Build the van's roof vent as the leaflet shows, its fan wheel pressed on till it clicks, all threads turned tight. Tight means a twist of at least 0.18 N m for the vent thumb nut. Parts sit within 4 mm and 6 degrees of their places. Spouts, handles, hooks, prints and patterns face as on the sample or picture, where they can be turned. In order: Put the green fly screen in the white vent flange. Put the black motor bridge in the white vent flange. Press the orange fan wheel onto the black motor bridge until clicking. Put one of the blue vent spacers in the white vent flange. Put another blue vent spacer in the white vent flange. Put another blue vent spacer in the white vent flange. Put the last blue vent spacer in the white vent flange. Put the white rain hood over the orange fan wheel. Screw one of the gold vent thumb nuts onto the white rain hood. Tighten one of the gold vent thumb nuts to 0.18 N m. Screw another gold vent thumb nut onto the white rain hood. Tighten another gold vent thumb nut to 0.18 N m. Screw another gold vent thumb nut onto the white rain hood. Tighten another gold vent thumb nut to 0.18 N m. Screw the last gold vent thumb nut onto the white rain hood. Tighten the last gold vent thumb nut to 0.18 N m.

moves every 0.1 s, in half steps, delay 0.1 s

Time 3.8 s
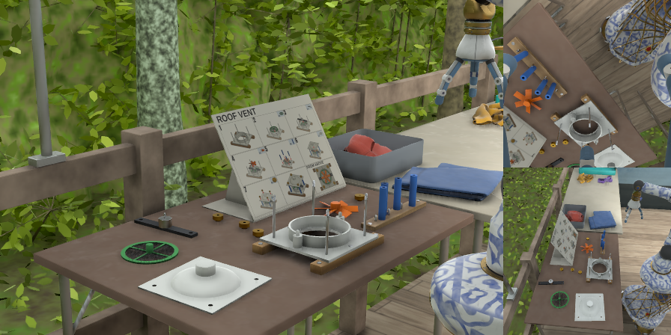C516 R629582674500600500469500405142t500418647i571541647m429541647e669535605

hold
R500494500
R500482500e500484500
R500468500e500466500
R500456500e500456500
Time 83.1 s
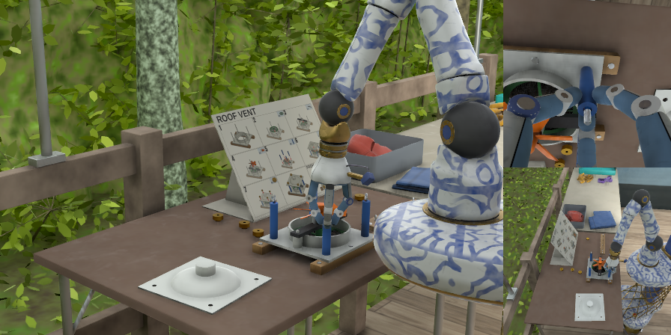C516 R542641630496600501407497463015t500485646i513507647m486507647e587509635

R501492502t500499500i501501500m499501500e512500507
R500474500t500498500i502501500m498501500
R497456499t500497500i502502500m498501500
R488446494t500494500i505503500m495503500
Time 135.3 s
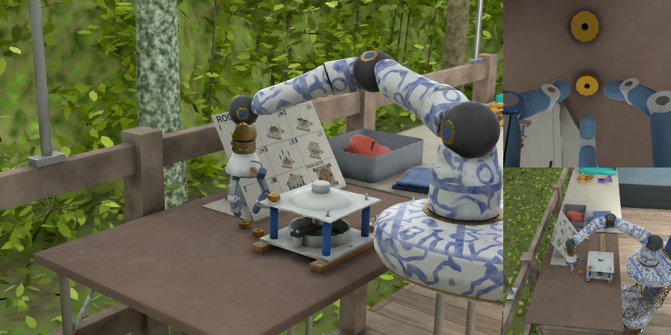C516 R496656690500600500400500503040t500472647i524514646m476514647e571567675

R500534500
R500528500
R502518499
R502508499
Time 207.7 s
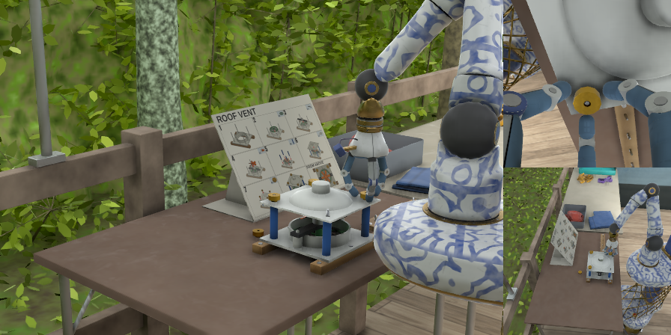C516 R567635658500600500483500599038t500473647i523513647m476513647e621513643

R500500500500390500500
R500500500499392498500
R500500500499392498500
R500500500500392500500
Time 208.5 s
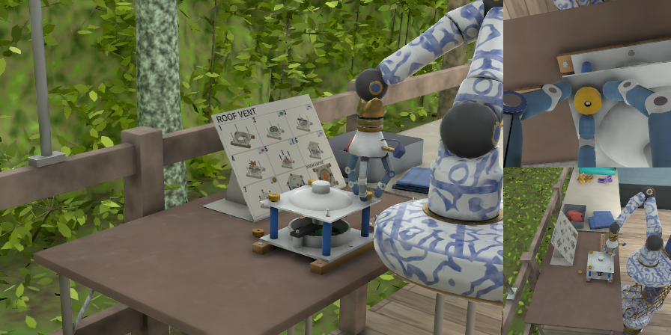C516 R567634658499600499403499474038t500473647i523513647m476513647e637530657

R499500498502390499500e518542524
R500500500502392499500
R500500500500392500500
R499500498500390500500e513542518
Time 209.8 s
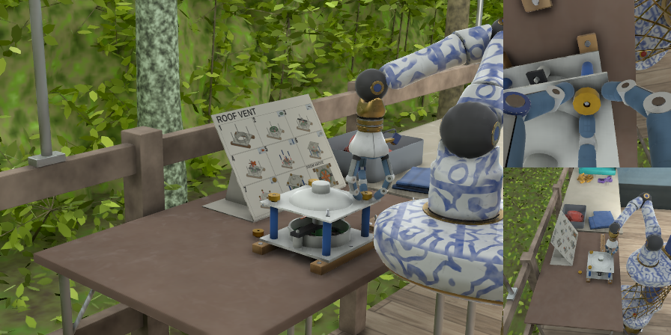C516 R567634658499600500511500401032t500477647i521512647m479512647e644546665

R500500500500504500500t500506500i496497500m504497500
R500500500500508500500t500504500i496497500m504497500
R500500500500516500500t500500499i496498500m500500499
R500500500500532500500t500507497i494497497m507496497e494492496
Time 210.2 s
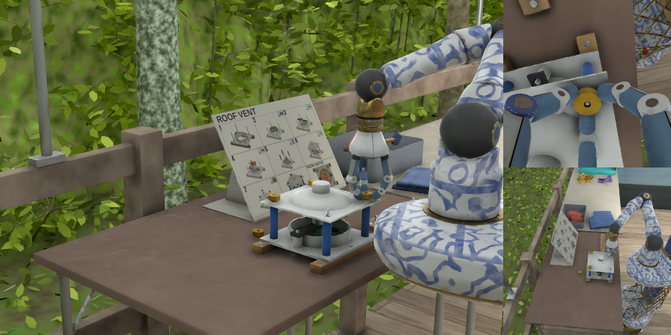C516 R567634658499600500506500400025t500481648i518510647m482511647e644546665

R500500500500550500500t500515493i485492491m516490491
R500500500500572500500t500518492i481490489m520487489e491478491
R499498498500590500500t500517492
R500498500500596500500t500519490i480488487m521486487
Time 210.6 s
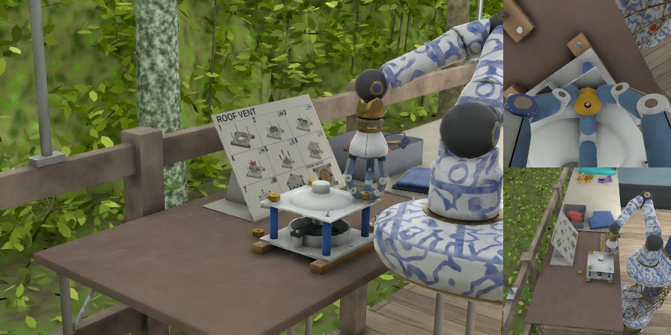C516 R567635658500600500462500407022t500482647i516510646m483511646e643542664

R500498500500598500500t500521489i477486485m523484485e485466483
R500498500500598500500t500522488i475485483m525483483
R500498500500598500500
R500498500500598500500
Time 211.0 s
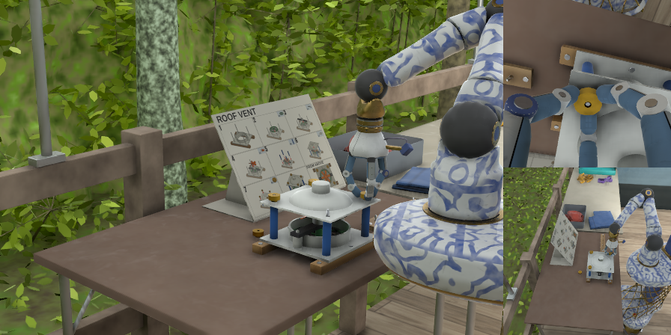C516 R567635658500600500410500457021t500483647i516510646m484511646e639534660

R500498500500600500500m524482483e481466478
R500498500500600500500
R500498500501598502500
R500498500501598502500
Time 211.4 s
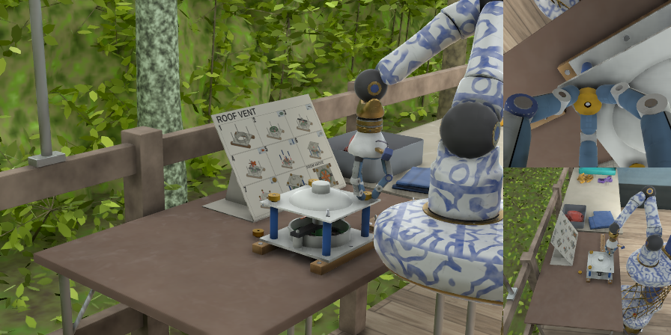C516 R567635658500600500405500530021t500483647i516509646m484511646e634526655

R500498500500600500500
R499498503500600500500
R501498502501598502500t500517492i481490489m516485489
R500498500501598502500i479491488m516484489e471472472
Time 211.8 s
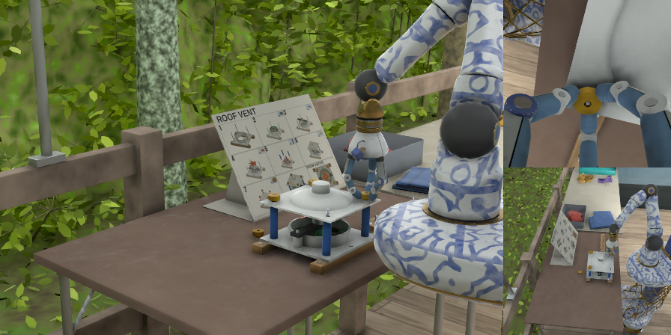C516 R567635658500600500451500587021t500482647i518508646m485511646e626517648

R498498501500598500500t500520490i476491486m518483487
R498500501500600500500t500522488i473490484m520481485
R498500501501598502500t500523488i471490483
R497498504501588502500m519480485
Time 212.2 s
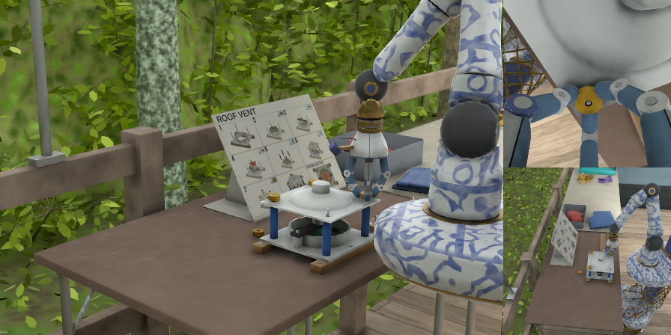C516 R568635658500600500523500597021t500482647i519506646m487512646e619511642

R497498504500574500500i470492483m517479485
R497498504500558500500i468494482m515477485
R501498502500542500500t501523487i470498484m516474484
R501498502502522499500t501523487i470501485m515472484
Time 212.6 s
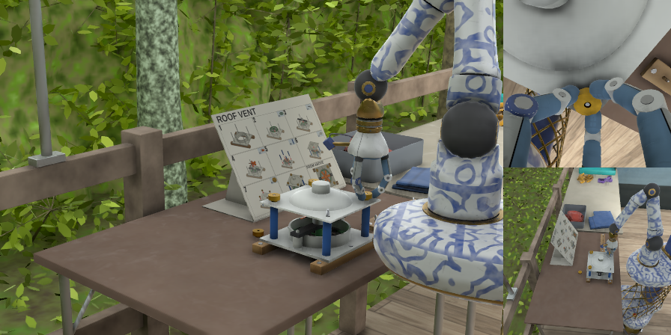C516 R567635658500600499567501574020t500483647i518501645m489515645e613508638

Rm513470484
Rt501522488i469503485m513469484
Rt501522488i469504485m513468483
Rt501517492i476501489m512475488
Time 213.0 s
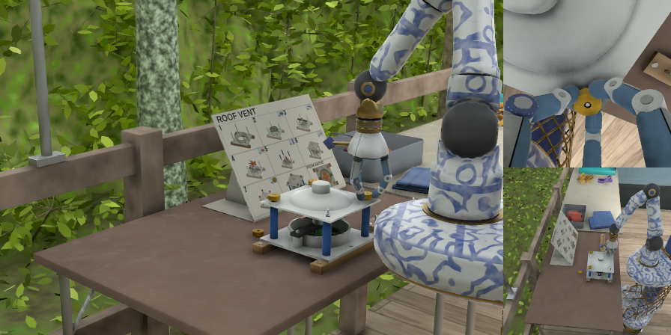C516 R567635658500600500571500570020t500483647i518501645m489515645e612508637

Rt500506497i492500497m505493497
R501496502t500499500i501500500m500501500
R501494502t500499500i501501500m499500500
R501490502t500499500i501502500m498500500
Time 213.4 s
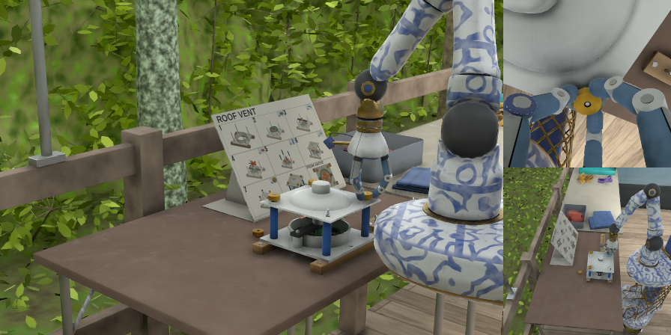C516 R567635658500600500572500570024t500481647i520500645m489517646e612508637

R501474502500498500500t500499500i501502500m497500500
R498456501500494500500t500495499i504505500m494501500
R486448502498488501500t500492499i505509501m491500500
R468448507498484501500i504510501m492499500
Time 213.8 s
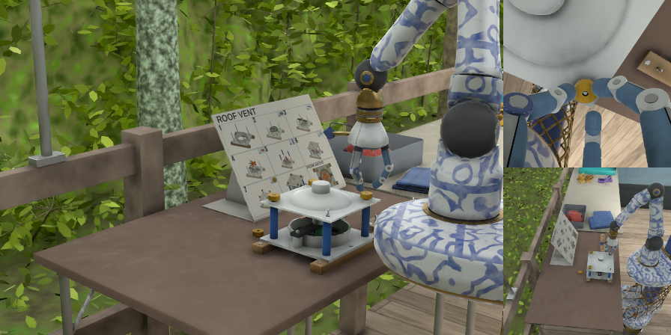C516 R567628659500600500570500572030t500477647i522504645m484517646e614505631

R441458515497478499500i502508501m494498501
R415470521497474499500t500499500m496498501
R402484527497472499500
R398494527499472498500i500501500
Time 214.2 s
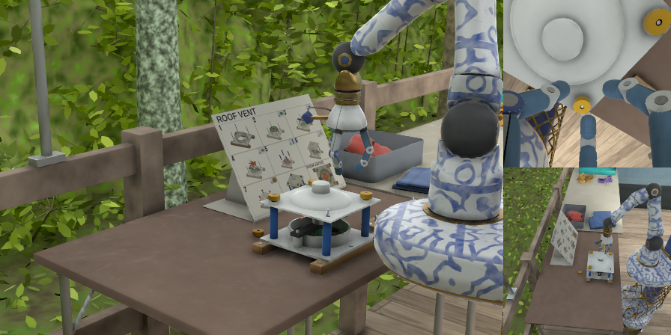C516 R552619663501600499556501583040t500472646i524513646m477515647e612507635

R396502528499472498500i500501500
R396508528497470499500
R398516527498470501500
R399524526500472500500
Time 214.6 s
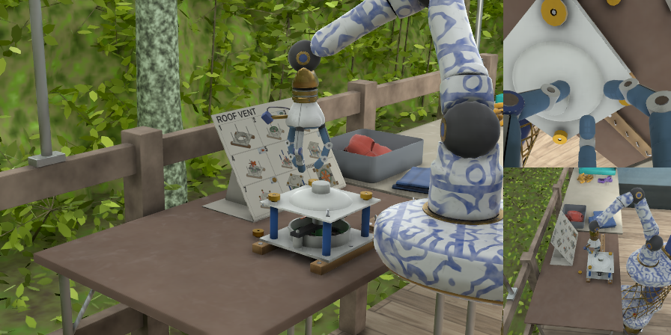C516 R530620669503600497537502593040t500472647i524514646m476514647e600518653

R404534526500472500500
R412548524499472503500
R432570519499472503500
R453588513499472503500
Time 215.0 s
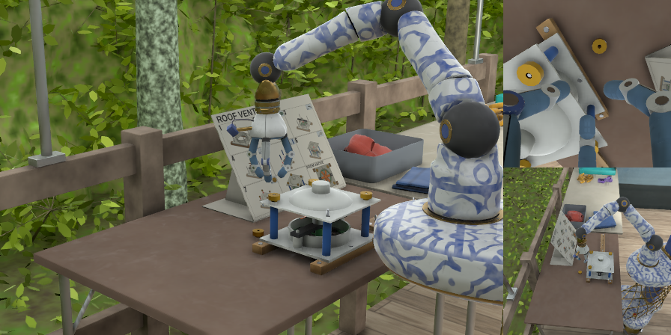C516 R510630674504600496516504599040t500472647i524514646m476514647e583533664

R475598508500472504500
R488598503500474504500
R496576502501482502500
R498552501501488502500
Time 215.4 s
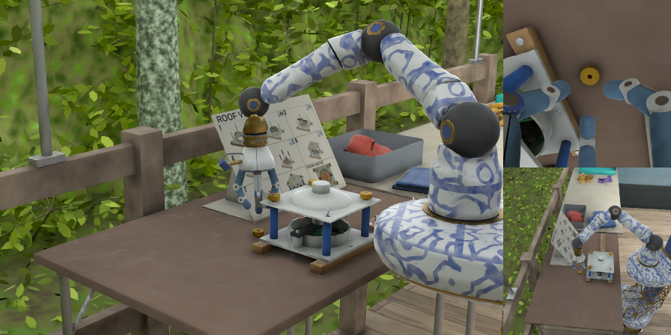C516 R505650675504600495497505600040t500472647i524514646m476514647e574548670

R500528500
hold
hold
hold
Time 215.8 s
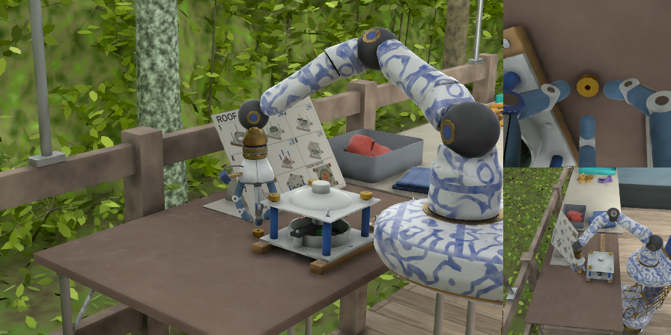C516 R504656675504600496493504600040t500472647i524514646m476514647e572553671

R502510499
R502522499
R503532501
R501534502
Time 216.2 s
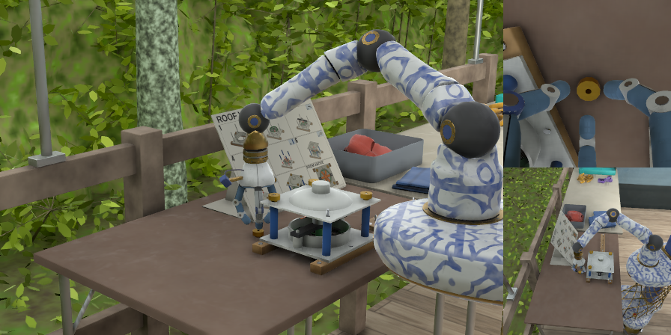C516 R505659675504600496493504600040t500472647i524514646m476514647e572554671

R500526500
R501518497
R500510500
hold
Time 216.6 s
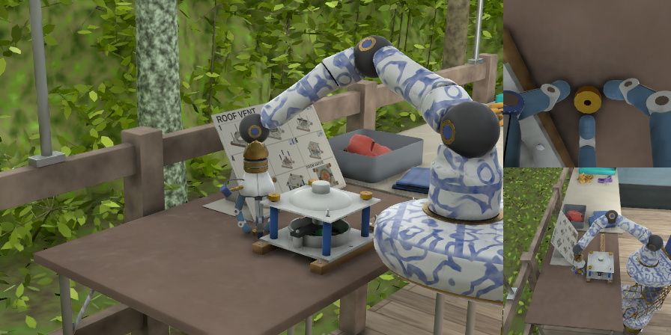C516 R505664675504600496493504600040t500472647i524514646m476514647e570557672

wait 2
Rt500505500i496498500m504497500
hold
Rt500505500i496498500m505497500
Rt500505500i496498500m505497500
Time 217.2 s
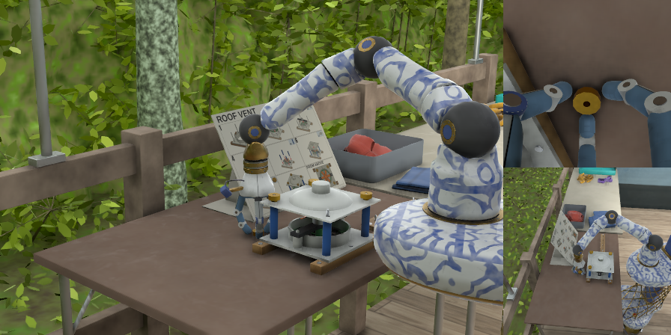C516 R505664675504600496493504600034t500475647i522512646m478512647e570558672

Rt500505500i496498500m505497500
Rt500505500i496498500m505497500
Rt500501500i496498500m501500500
Rt500503498i496498498m505497497
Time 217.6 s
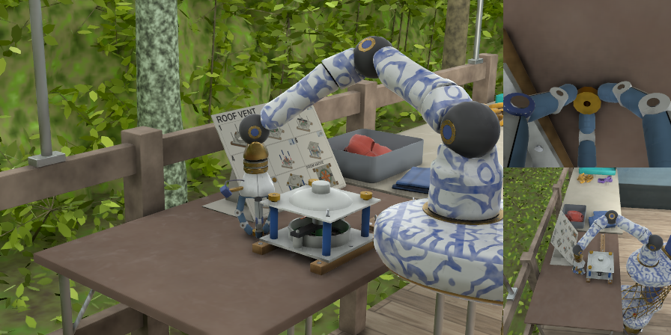C516 R505664675504600496493504600025t500480647i518511647m483510648e570558672

Rt500507497i491495496m510494495
Rt500511495i487493493m515491492
R500488500500494500500t500511495i487493493
R502472499500486500500
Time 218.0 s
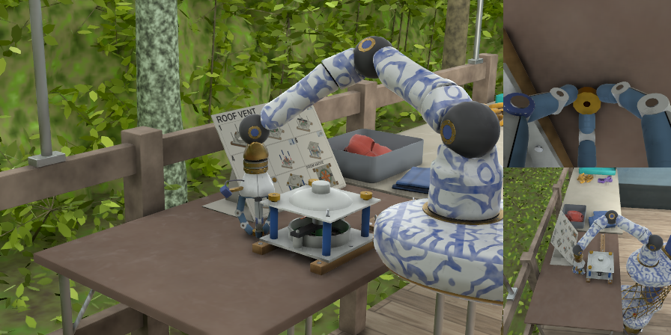C516 R505664675504600496492504600023t500481646i517510646m484509647e570558672

R502454499499464503500
R502442499497432504500
R502436499496412502500
R501432497496404502500
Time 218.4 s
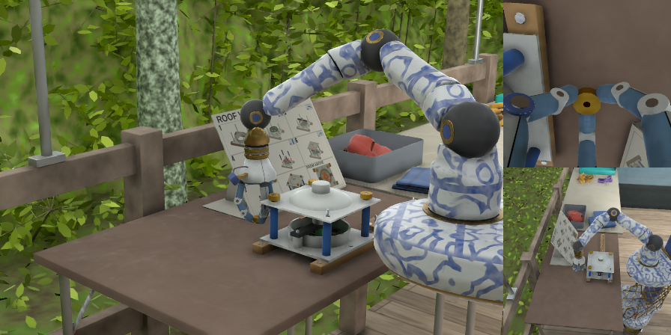C516 R505654675503600496456505590022t500481646i517510646m484509647e574554672

R502432495496402502500
R505432496497402504500
R505436496495402504500
R508436489495402503500
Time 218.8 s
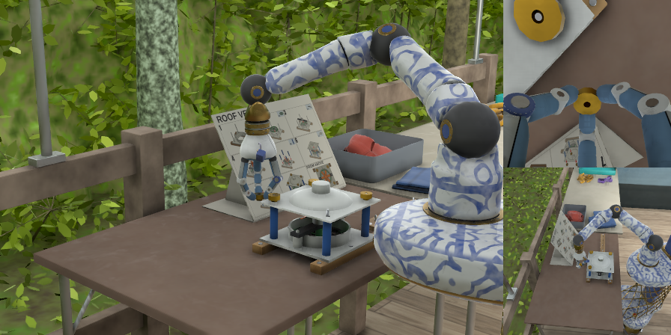C516 R505639675503600497407504537022t500481646i517510646m484510647e579551673

R516440481497402504500
R524448471497402504500
R531456463497402504500
R537466456497402504500
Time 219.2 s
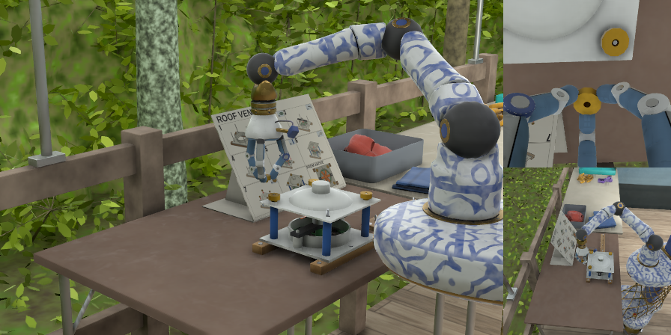C516 R509626670502600497407501463022t500481646i517510646m484510647e586547674

R539474452497404504500
R541480452498402505500
R540484450498402505500e539514512
R542488449497402504500e536520514
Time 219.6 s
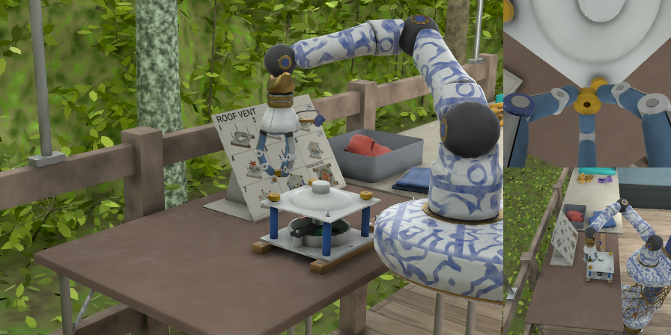C516 R518621659500600497456497410022t500481646i517510646m484510647e596546675

R542492449499402503500e533520513
R544494448500402504500e530524512
R542498449500402504500e530504503
R542502449500402504500e528496498
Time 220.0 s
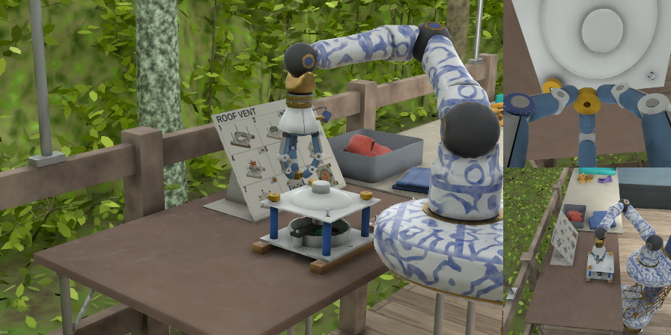C516 R527619648498600497529498404022t500481646i517510646m484510647e603550678

R544506448500402504500e526498499
R545510450502402504500e524498500
R541512452502404504500e518500500
R538516453502408504500e514496498
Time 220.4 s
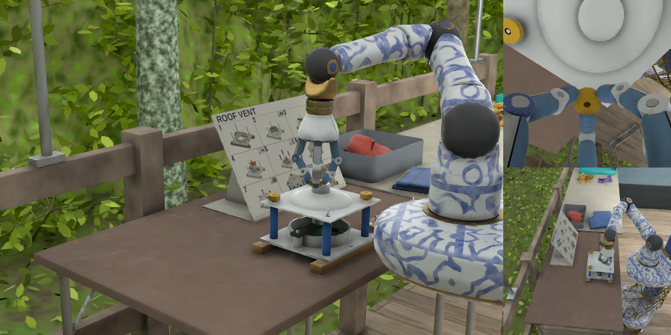C516 R537621637496600497586502449022t500481646i517510646m484510647e609549677

R529522464502426504500e508504503
R516528481501452502500
R505524493500476500500
R501510497498490501500
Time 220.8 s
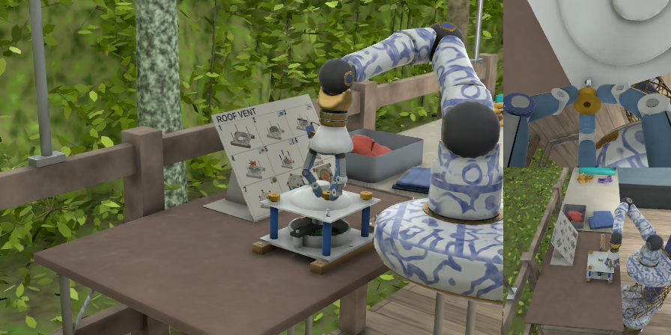C516 R542626630496600497600504494022t500481646i517510646m484510647e610550678

hold
hold
hold
R500508500e496496495
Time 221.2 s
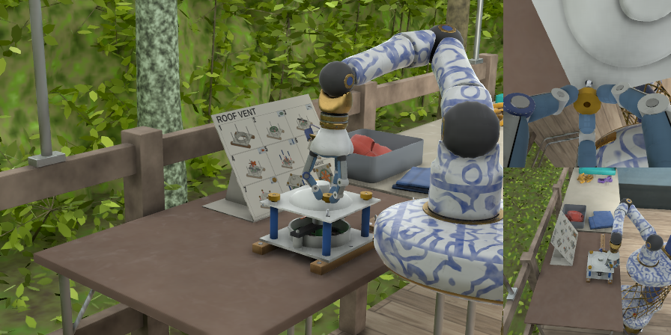C516 R542627630495600496600505497022t500481646i517510646m484510647e610552678

R501516502t500509496m514490492e497488493
R501518502499500498500e497484493
R500516500e495484494
R500514500
